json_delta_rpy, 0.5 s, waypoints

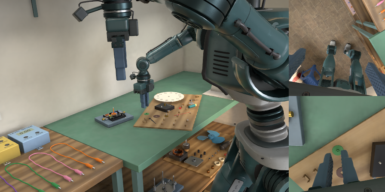R 332 -551 58, 0 1 -100, -61 -79 0, 17. L 392 140 410, 0 0 -100, 0 -100 0, 110. Base. Camera 352 837 571, -1 -95 -32, -100 3 -5

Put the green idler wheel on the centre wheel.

{"right": {"position": {"x": -0.3, "y": -0.1, "z": -35.4}, "rotation": {"roll": -0.1, "pitch": -0.1, "yaw": 0.6}}, "left": {"position": {"x": -0.2, "y": 0.2, "z": 0.1}}, "base": {"forward": -0.2, "left": -0.2, "turn_left": 0.0}}
